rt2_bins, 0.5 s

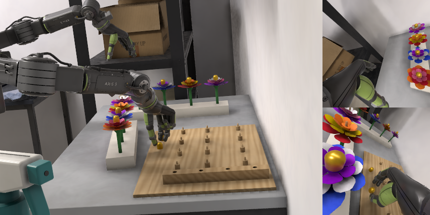R 439 -464 40, 0 -1 -100, 93 36 0, 28, tips 15 25 125, 24 69 126, 6 69 126, -10 40 66, -22 39 59. L 646 36 236, 0 0 -100, -100 0 0, 96, tips 15 12 123, 21 -106 124, 4 -106 125, -13 -107 122, -28 -104 102. Base. Camera -356 -1619 482, 56 79 -24, 80 -59 -10

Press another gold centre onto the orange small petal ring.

0 128 128 120 128 128 128 188 128 131 128 128 125 128 128 126 128 128 128 128 128 128 128 128 128 128 128 128 128 0 128 128 128 128 128 128 128 128 128 128 128 128 128 128 128 128 128 128
